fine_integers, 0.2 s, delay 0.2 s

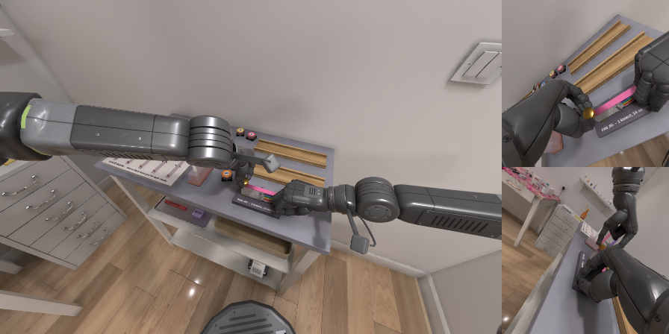R 368 -133 32, 20 37 -91, 44 80 42, 0, tips 15 44 122, 25 51 125, 6 51 125, -10 42 60, -21 40 54. L 447 -43 88, 0 0 -100, -88 48 0, 19, tips 16 -30 125, 23 -64 126, 6 -63 125, -10 -41 60, -22 -40 54. Base. Head -8 38. Camera 140 -13 448, 70 -11 -71, -14 -99 2
36821,-13290,3182,7364,28781,6369,0,1506,4359,12175,2461,5091,12544,552,5074,12512,-967,4160,5964,-2119,4044,5400,44740,-4257,8796,16039,-26989,-70,1886,1573,-2962,12460,2350,-6386,12568,603,-6310,12497,-1021,-4098,5986,-2168,-4030,5377,0,0,0,-1401,6615

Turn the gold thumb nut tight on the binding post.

36824,-13316,3155,7363,28787,6358,0,1507,4380,12281,2332,4853,12463,553,4973,12412,-1065,4255,5808,-2129,4044,5322,44815,-4298,8838,5537,-30870,15,432,1459,-3468,12352,2347,-6056,12505,606,-6247,12441,-1045,-4123,5974,-2128,-4026,5355,3,2,0,-1390,6613
